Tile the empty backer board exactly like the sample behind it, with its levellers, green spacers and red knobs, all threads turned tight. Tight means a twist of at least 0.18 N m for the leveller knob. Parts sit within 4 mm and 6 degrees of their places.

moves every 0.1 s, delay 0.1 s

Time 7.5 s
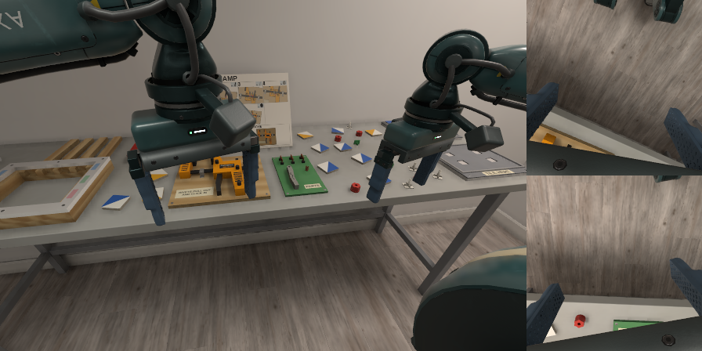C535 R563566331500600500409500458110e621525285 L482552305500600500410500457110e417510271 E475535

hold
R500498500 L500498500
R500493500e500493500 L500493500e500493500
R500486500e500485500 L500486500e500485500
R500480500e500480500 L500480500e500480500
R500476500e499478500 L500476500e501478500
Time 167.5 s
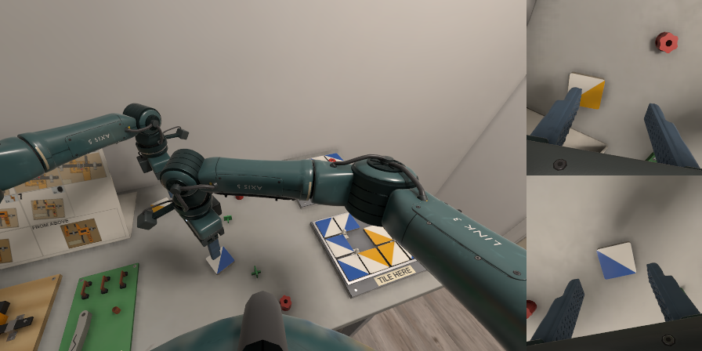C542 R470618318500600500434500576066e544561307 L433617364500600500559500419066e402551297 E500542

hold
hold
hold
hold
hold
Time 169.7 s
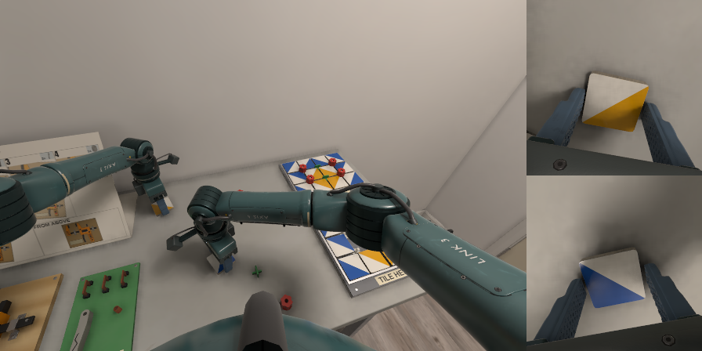C542 R474643322500600500434500575057e545572303 L419641367500600500559500420056e406562297 E500542

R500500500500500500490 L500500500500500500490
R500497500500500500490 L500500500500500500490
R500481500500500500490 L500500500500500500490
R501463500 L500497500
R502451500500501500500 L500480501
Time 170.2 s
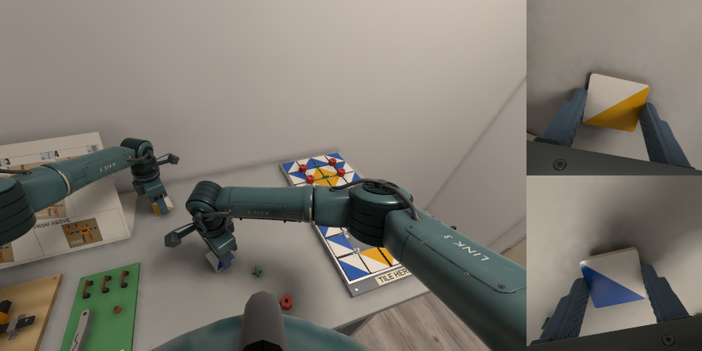C542 R474637322500600500434500575055e546570304 L419641367500600500560500420055e406562297 E500542

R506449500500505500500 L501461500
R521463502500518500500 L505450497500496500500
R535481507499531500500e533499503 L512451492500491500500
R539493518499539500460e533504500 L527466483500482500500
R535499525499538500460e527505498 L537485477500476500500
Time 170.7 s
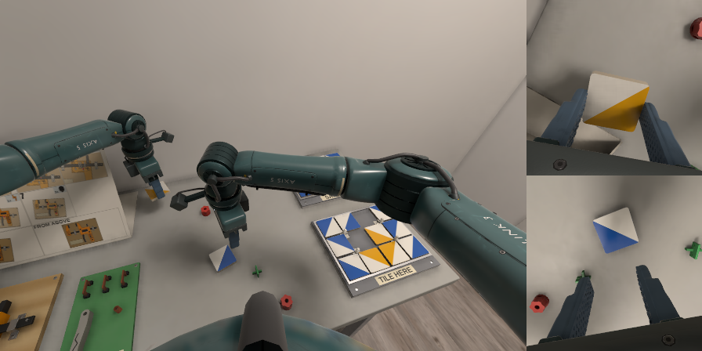C542 R485617324500600500463500593045e556562308 L423619364500600501567500426055e399553295 E500542

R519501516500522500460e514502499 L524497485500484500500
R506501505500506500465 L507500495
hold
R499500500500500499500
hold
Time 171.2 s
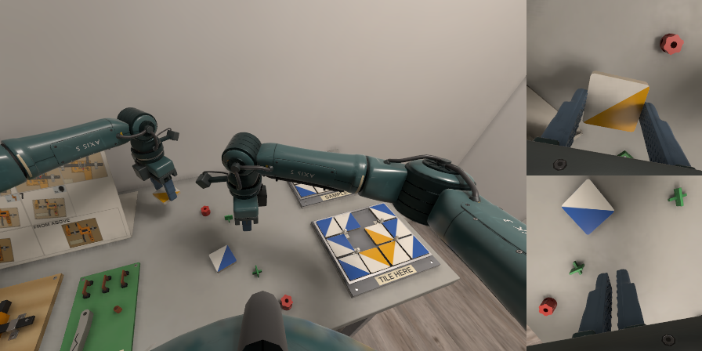C542 R492617330499600500490500600003e564563308 L432617359500600501580500440055e397551293 E500542

hold
R497500497500515500540
R494500493500531500540
R492500491500538500540
R492500490500542500540
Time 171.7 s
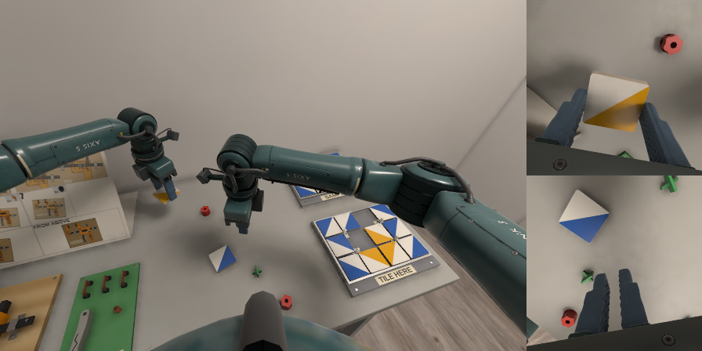C542 R490617328500600500521500598016e562564308 L432617359500600500580500440055e397551293 E500542

R492500490500544500540
R491500490500545500536
R491500490499544500500
R492500490499544500500
R492500490500545500500e492514494
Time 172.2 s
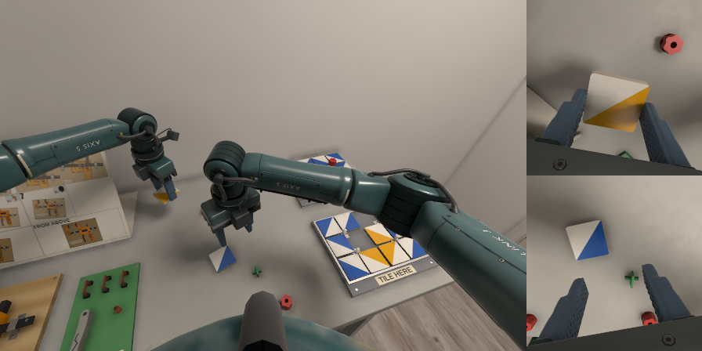C542 R485617322500600500587500549061e558568306 L432617359500600500580500440055e397551293 E500542

R492500491500543500500
R493500493500536500500
R495500494500527500500
R497500496500517500500
R498501498500509500500
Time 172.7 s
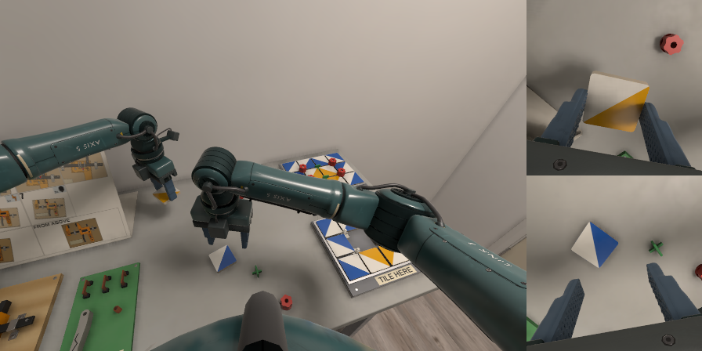C542 R482617318500600500599500485066e554574303 L432617359500600500580500440055e397551293 E500542

hold
R500500500
hold
hold
R493509505500488500500
R486519509500475500500
